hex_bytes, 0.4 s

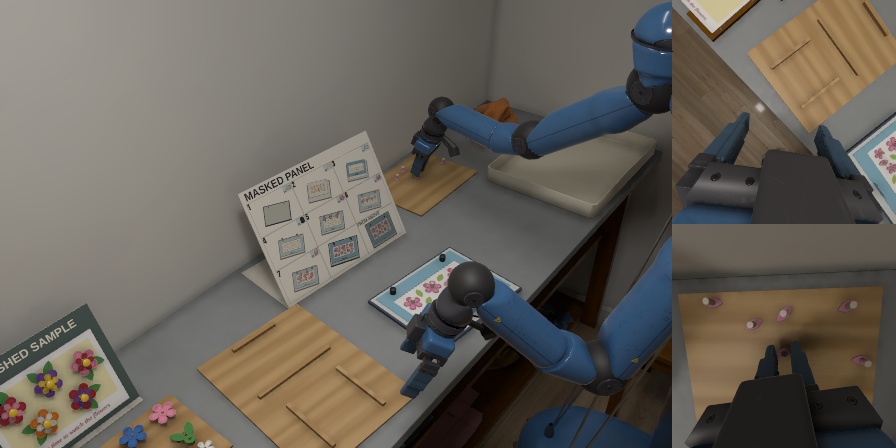R 204 1073 1753, -26 95 16, 53 0 84, 22. L 94 925 825, -42 91 4, 8 0 100, 94. Base. Camera 1107, -3 59 81, 100 4 0

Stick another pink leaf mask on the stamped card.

7ED7FB84F800800800C51800800800800800800000800800800
